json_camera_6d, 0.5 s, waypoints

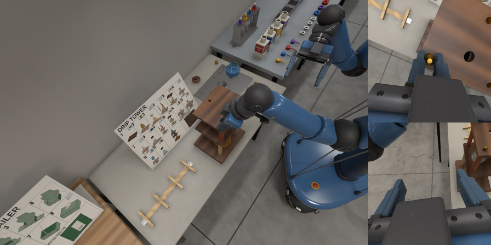R 425 -160 721, -36 92 14, -85 -39 34, 94. L 145 5 746, -25 33 91, 41 -82 41, 20. Base. Camera 988, -12 -49 -86
{"right": {"position": [0.425, -0.160, 0.721], "rotation": [-0.373, -0.002, -0.928, -0.855, -0.388, 0.344], "gripper": 0.094}, "left": {"position": [0.145, 0.005, 0.746], "rotation": [-0.876, -0.477, -0.071, 0.411, -0.816, 0.406], "gripper": 0.020}, "base": [0.000, 0.000, 0.000]}

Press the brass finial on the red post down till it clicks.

{"right": {"position": [0.426, -0.160, 0.721], "rotation": [-0.373, -0.002, -0.928, -0.855, -0.388, 0.344], "gripper": 0.094}, "left": {"position": [0.144, 0.003, 0.742], "rotation": [-0.876, -0.477, -0.071, 0.411, -0.816, 0.406], "gripper": 0.000}, "base": [0.000, 0.000, 0.000]}
